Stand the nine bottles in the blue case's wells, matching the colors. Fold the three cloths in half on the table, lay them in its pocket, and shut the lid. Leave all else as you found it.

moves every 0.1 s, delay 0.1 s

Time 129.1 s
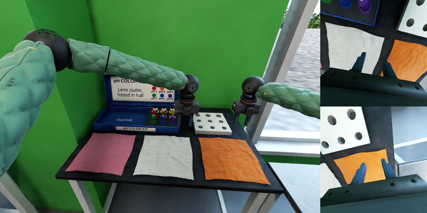C530 R605620408500600500600500492044e671564300 L535616405499600499600501492045e422518365

R508522496 L549512510e555524510
R504524497 L548513510e554526508
R501525498 L544520509e552531507
R499524499 L536529508e546533505
R498522499 L523534505
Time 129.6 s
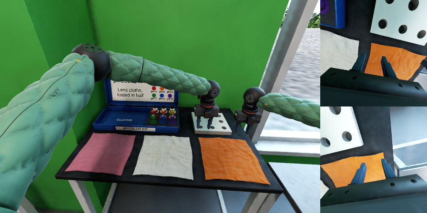C530 R608634407500600500600500492044e672569298 L560627411499600499600501492045e447529368

R498518499 L511534502
R499514499 L502529500
R499509499 L499521499
R499504499 L498512499
Le509508500
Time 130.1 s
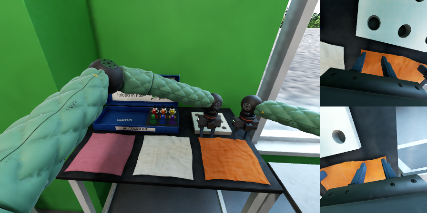C530 R608641407500600500600500492044e671571298 L563642411500600499600500492045e452539369

L499498499501500500500
hold
hold
hold
hold
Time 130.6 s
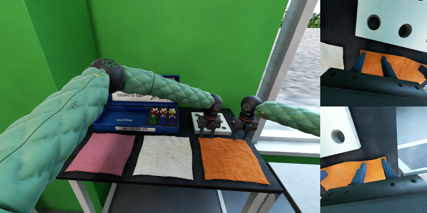C530 R607642407500600500600500492044e671572298 L563642411500600500600500492045e452538369

R497498500 L498497499
hold
L498497499
hold
hold
L499499499
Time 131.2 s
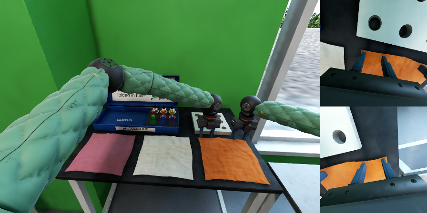C530 R607642407500600500600500492044e671572299 L562641411500600500600500492045e452537369

R499501499 L499502499
R499505499 L499505499
R499507499 L499507499
R499506499 L499506499
R499504499 L499504499
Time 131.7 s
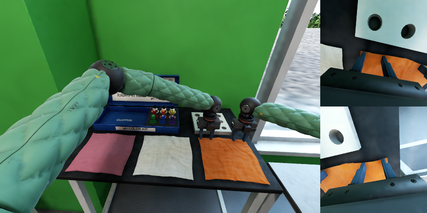C530 R607645407500600500600500492044e671573299 L562644411500600500600500492045e452540369

R499502499 L499502499
R499501499 L499502499
R499502499 L499501499
L499500499
hold
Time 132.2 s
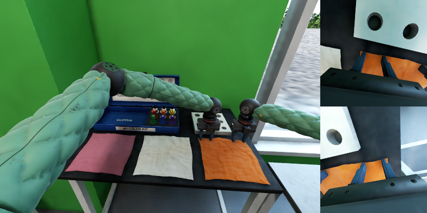C530 R607646408500600500600500492044e671573299 L563646412500600500600500492045e453541370

hold
R499502499500500500495 L499500499500500500495
L499501499
R499501499500500500495
L498501499500500500495
R498501499500500500495
